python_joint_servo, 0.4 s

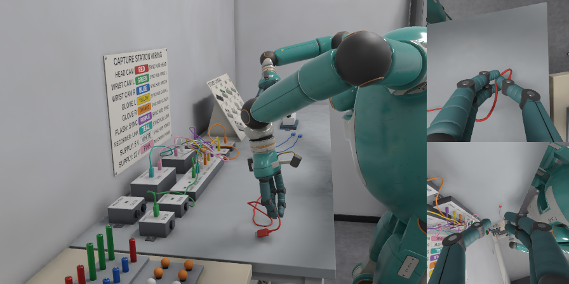R joints 67 91 -65 91 -33 77 16, 415 -308 1004, -12 74 -67, -97 7 25, 23, tips 0 -21 145, 12 19 147, -12 19 147. L joints 71 93 -81 120 -87 73 121, 317 377 864, -17 3 -98, 21 98 -1, 0, tips 0 4 145, 12 -5 148, -12 1 145. Torso joints 475. Base. Camera 201 1359 1275, 25 -94 -24, -97 -25 -3
right.servo_j([1.170, 1.583, -1.128, 1.596, -0.583, 1.341, 0.277])
right.gripper.move(0.023)
right.move_thumb(0.000, -0.021, 0.145)
right.move_index(0.012, 0.019, 0.147)
right.move_middle(-0.012, 0.019, 0.147)
left.servo_j([1.245, 1.619, -1.418, 2.101, -1.527, 1.281, 2.111])
left.gripper.move(0.000)
left.move_thumb(0.000, 0.004, 0.145)
left.move_index(0.012, -0.005, 0.148)
left.move_middle(-0.012, 0.001, 0.145)
torso.move(0.475)
base.move(0.000, 0.000, 0.000)

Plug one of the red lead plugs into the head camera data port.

right.servo_j([1.170, 1.584, -1.128, 1.596, -0.583, 1.340, 0.277])
right.move_thumb(0.000, -0.020, 0.145)
right.move_middle(-0.012, 0.020, 0.147)
left.servo_j([1.233, 1.522, -1.419, 1.974, -1.543, 1.277, 2.079])
left.move_thumb(0.000, -0.010, 0.138)
left.move_index(0.012, 0.008, 0.142)
left.move_middle(-0.012, 0.007, 0.141)
